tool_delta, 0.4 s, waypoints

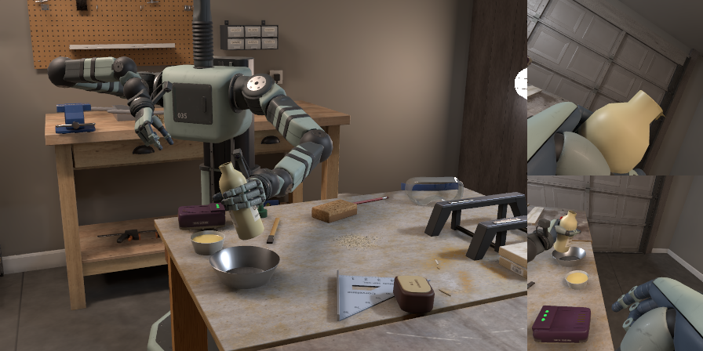R -261 308 1460, 62 76 -17, -26 -1 -97, 37, tips 12 5 104, 12 73 105, 5 37 62, -8 34 55. L -76 332 1066, -75 8 -65, -61 29 74, 21, tips 14 -13 103, 18 -54 107, 3 -39 105, -10 -42 101. Camera 495, 0 26 97, 100 0 0

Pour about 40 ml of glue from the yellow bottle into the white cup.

R500499501501500499500t500500500i500501500m500500500r500500500 L471462519515511471485t504454480i497540480m502516491r500503499
